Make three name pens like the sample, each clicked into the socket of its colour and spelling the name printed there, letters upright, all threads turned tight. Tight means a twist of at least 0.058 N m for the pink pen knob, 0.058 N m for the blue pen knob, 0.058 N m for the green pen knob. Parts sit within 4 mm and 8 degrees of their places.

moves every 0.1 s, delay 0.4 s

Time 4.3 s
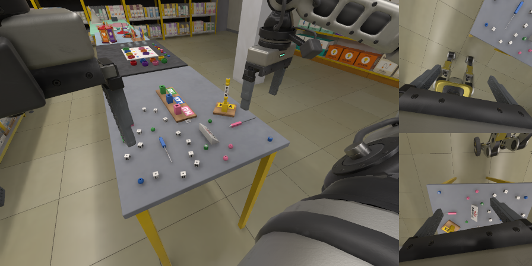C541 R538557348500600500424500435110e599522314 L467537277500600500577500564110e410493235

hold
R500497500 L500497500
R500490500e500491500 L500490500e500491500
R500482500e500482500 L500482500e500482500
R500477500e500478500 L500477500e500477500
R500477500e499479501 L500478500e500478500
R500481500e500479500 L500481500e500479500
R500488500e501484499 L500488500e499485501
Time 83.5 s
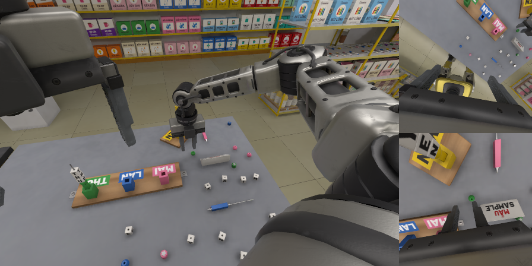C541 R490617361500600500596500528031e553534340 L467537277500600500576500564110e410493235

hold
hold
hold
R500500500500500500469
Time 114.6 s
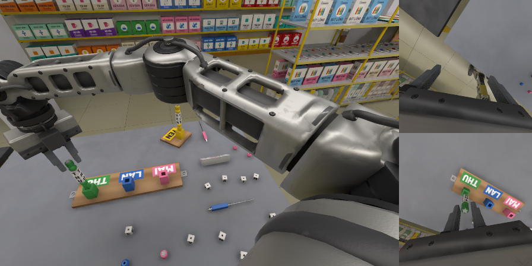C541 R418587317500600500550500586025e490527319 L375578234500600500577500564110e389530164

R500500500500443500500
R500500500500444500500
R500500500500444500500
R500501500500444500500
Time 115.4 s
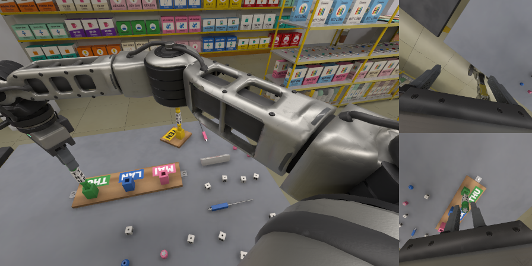C541 R418587317500600500409500542025e490529319 L375578234500600500577500564110e390530164

R500500500500443500500
R500500500500443500500
R500500500500444500500
R500500500500456500500
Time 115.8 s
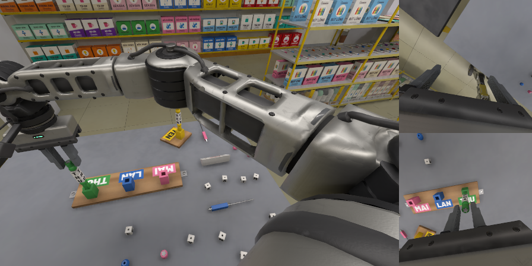C541 R418587317500600500408500462025e490530319 L375578234500600500577500564110e389530164

R500500500500478500500
hold
hold
R500500500500501500475
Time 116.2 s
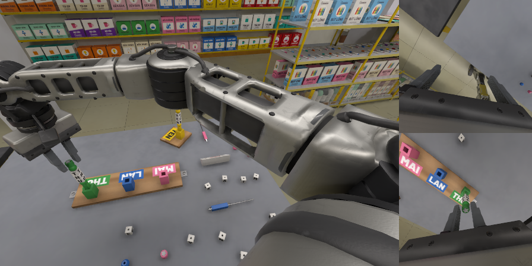C541 R418587317500600500457500410025e490531319 L375578234500600500577500564110e389530164

hold
R500500500500500500500
hold
R500500501500504500500
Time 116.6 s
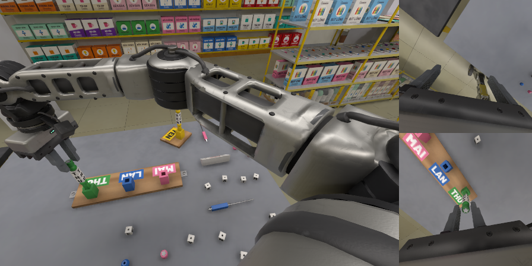C541 R418587317500600500485500401025e490531319 L375578234500600500577500564110e390530164

R500500501500523500500
R500500501500544500500
R500500501500554500500
R500500501500556500500e499494499
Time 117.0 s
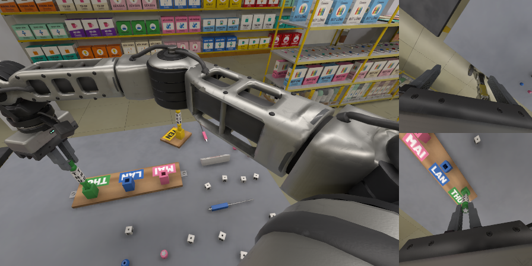C541 R418587317500600500485500401015e490531319 L375578234500600500577500564110e390530164

R500500501500556500500
R500500500500556500500
R500500500500556500500
R500500501500556500500
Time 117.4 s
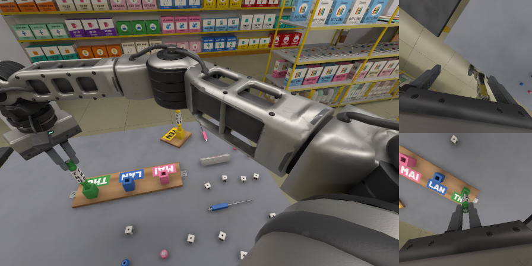C541 R418587317500600500445500417015e490531319 L375578235500600500577500564110e390530164

R500500501500557500500
R500500501500557500500
R500500501500556500500
R500500500500556500500
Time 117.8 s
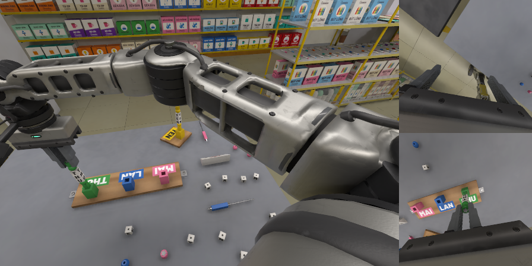C541 R418587317500600500400500494015e490528319 L375578234500600500577500564110e390530164

R500500500500556500500
R500500501500556500500
R500500501500556500500
R500500501501557500500
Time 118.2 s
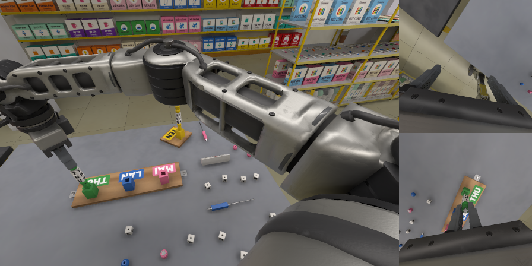C541 R418587317500600500429501570015e490528319 L375578235500600500577500564110e389530164

R500500500501557500500
R500500501500556500500
R500500501500556500500
R500500501500556500500
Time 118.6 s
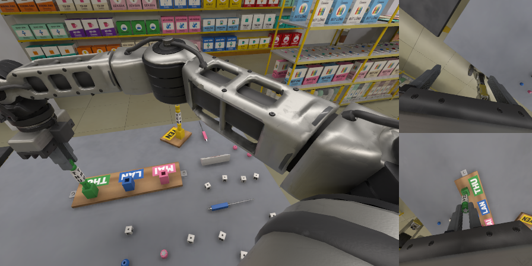C541 R418587317500600499503501600015e490527318 L375578235500600500577500564110e389530164

R500500500501556500500
R500500501500556500500
R500500501500557500500
R500500501500557500500
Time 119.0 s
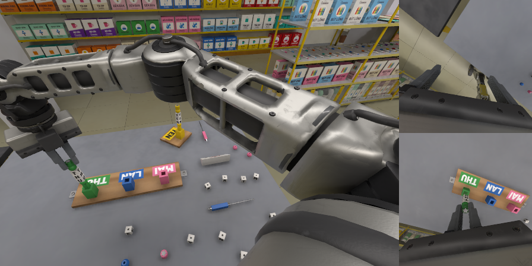C541 R418587317500600499576500565015e490526318 L375578235500600500577500564110e389530164

R500500500500556500500
R500500501500556500500
R500500501500556500500
R500500501500553500500
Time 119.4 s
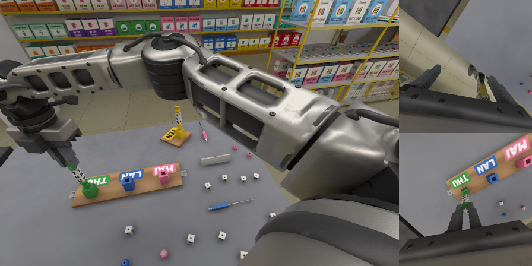C541 R418587317500600499599500487015e490525318 L375578235500600500577500564110e389530164

R500500501501533500500
R500500501501512500500
hold
hold
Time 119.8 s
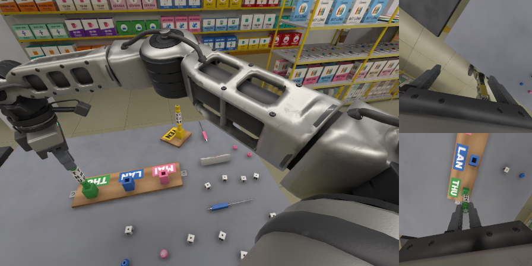C541 R418587317500600499558500418015e490524318 L375578235500600500577500564110e390530164

R500500501500500500510
hold
hold
hold
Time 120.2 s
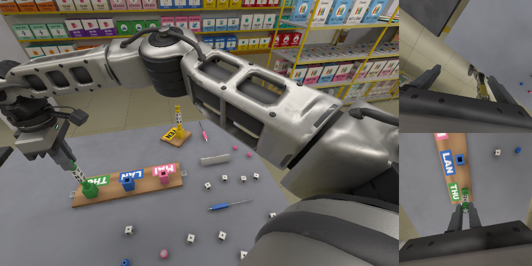C541 R418587317500600500531500405015e490524318 L375578235500600500577500564110e390530164

R500500499501496500500
R500500499501477500500
R500500499500457500500
R500500500500447500500
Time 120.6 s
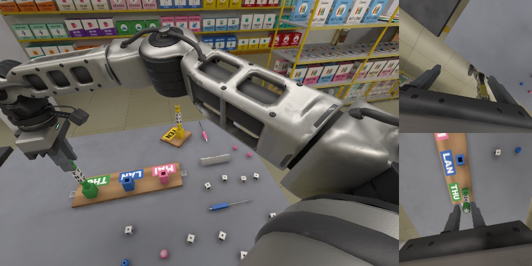C541 R418587318500600499531500405025e490524318 L375578234500600500577500564110e389530164

R500500501500446500500
R500500500500446500500
R500500500500445500500
R500501500500445500500
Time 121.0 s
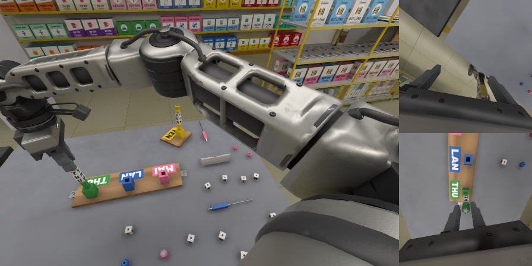C541 R418587317500600500559500420025e490524318 L375578234500600500577500564110e389530164

R500500500500446500500
R500500500500446500500
R500500500500445500500
R500500500500445500500
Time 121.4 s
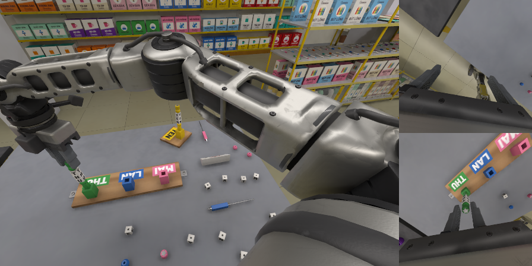C541 R418587317500600500599500487025e490526318 L375578234500600500577500564110e389530164

R500500499500445500500
R500500500500445500500
R500500500500445500500
R500500500500446501500
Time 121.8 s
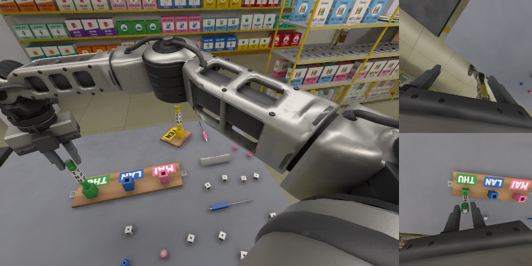C541 R418587318500600499578500562025e490527319 L375578234500600500577500564110e389530164

R500500500500446501500
R500500501500445500500
R500500500500445500500
R500500499500446500500
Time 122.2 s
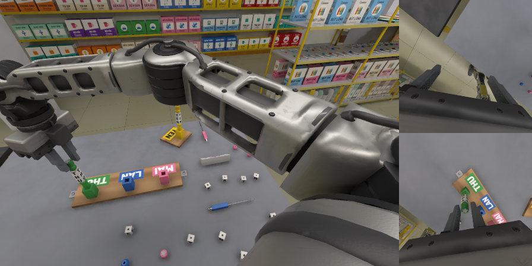C541 R418587317501600500508500600025e489528318 L375578234500600500577500564110e389530164

R500500500500446500500
R500500500500445500500
R500501500500445500500
R500500500500445500500
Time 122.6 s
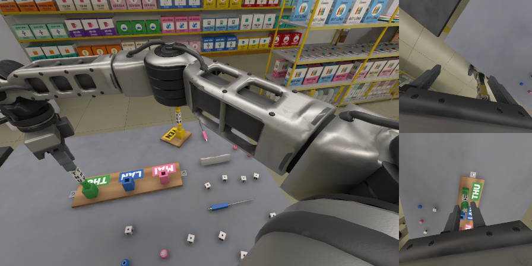C541 R418587317500600500434500575025e490529319 L375578234500600500577500564110e390530164

R500500500500446500500
R500500500500446500500
R500500500500449500500
R500500501500467500500
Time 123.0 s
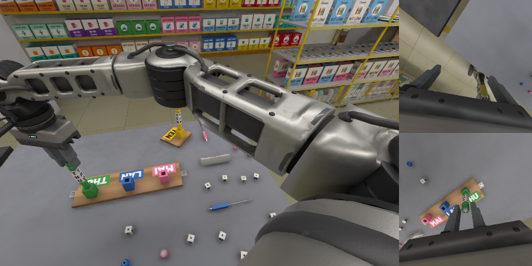C541 R418587317500600500400500504025e490530319 L375578234500600500577500564110e390530164

hold
R500500500
hold
hold
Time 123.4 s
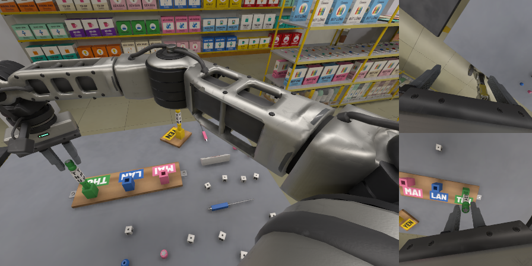C541 R418587317500600500421500439025e490530319 L375578234500600500577500564110e389530164

hold
R500500500500500500476
hold
hold
hold
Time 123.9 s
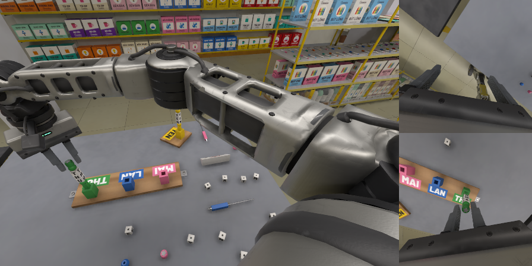C541 R418587317500600500434500425025e490530319 L375578234500600500577500564110e389530164

R500500500500512500500e501497500
R500500500500533500500
R501500500500549500500
R500500500500554500500
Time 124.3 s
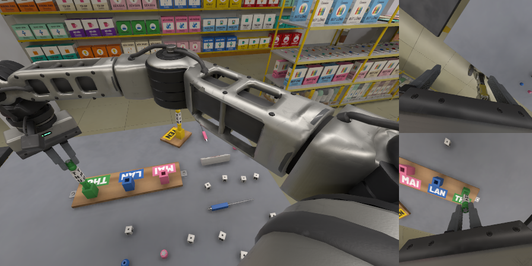C541 R418587317500600500434500425015e490530319 L375578234500600500577500564110e390530164

R500500501500554500500
R500500500500554500500
R500500500500555500500
R500500500500555500500
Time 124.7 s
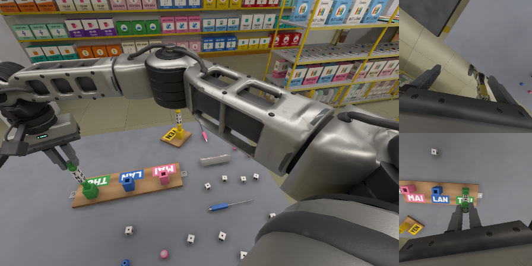C541 R418588317500600500409500458015e490530319 L375579234500600500577500564110e390530164

R500500500500555500500
R500500500500555500500
R500500500500555500500
R500500500500554500500
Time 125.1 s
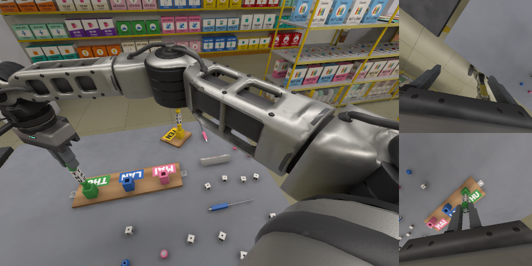C541 R418588317500600500404500527015e490530319 L375579234500600500577500564110e389530164

R500500501500554500500
R500500501500555500500e499493499
R500500501500555500500
R500500501500555500500
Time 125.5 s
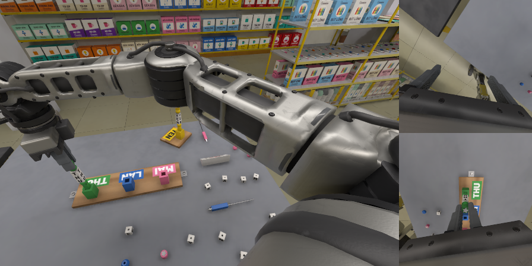C541 R418588317500600500463500593015e490529319 L375578234500600500577500564110e389530164

R500500501500555500500
R500500501500555500500
R500500501500554499500
R500500501500554499500
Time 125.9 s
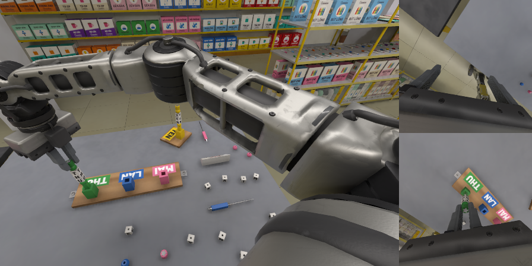C541 R418587317500600499541501591015e490527319 L375578234500600500577500564110e389530164

R500500501500555500500
R500500501500555500500
R500500501500555500500
R500500501500555500500
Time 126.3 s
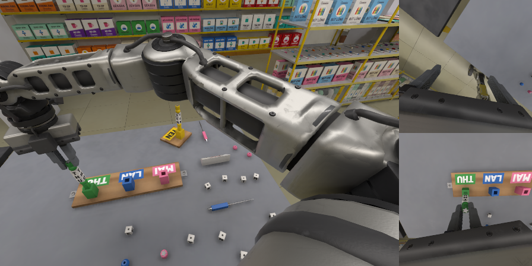C541 R418587317500600499594500534015e490526318 L375578235500600500577500564110e389530164

R500500501500555500500
R500500501500555499500
R500500500500543500500
R500500500500522500500
